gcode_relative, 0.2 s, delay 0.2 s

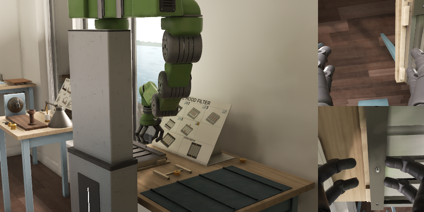R 338 281 66, 1 0 -100, -100 9 -1, 41, tips 18 -29 130, 18 28 130, -18 28 130, -18 -28 130. L 269 553 148, 0 0 -100, -23 -97 0, 126, tips 18 74 147, 18 -74 147, -18 -74 147, -18 74 147. Base. Camera -861 -1152 626, 65 74 -20, 75 -66 0

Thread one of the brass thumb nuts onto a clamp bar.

T1 G91 G1 X4.7 Y-6.3 Z0.7 A0.0 B0.0 C0.0 S41.8
